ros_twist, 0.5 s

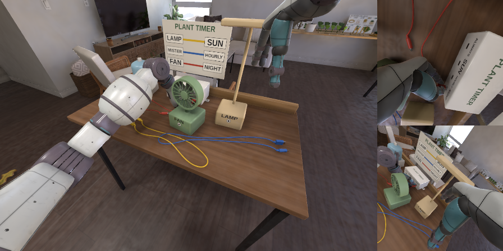R 671 -172 304, 0 0 -100, 100 0 0, 119, tips 21 -14 152, 30 130 154, 6 130 155. L 929 32 51, 47 -82 -33, 21 -26 94, 0, tips 25 -55 150, 28 -80 157, 9 -54 93. Base. Camera 257 6 453, 75 5 -66, 7 -100 0

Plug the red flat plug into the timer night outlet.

right_twist: {linear: {x: 0.000, y: 0.000, z: 0.000}, angular: {x: 0.00, y: 0.00, z: 0.00}}
right_gripper: {position: 0.119}
right_thumb: {thumb_x: 0.000, thumb_y: 0.000, thumb_z: 0.000}
right_index: {index_x: 0.000, index_y: 0.000, index_z: 0.000}
right_middle: {middle_x: 0.000, middle_y: 0.000, middle_z: 0.000}
left_twist: {linear: {x: 0.002, y: 0.004, z: 0.001}, angular: {x: -0.08, y: 0.04, z: 0.00}}
left_gripper: {position: 0.000}
left_thumb: {thumb_x: 0.000, thumb_y: 0.000, thumb_z: 0.000}
left_index: {index_x: 0.000, index_y: 0.000, index_z: 0.000}
left_middle: {middle_x: 0.000, middle_y: 0.000, middle_z: 0.000}
cmd_vel: {linear: {x: 0.000, y: 0.000}, angular: {z: 0.000}}
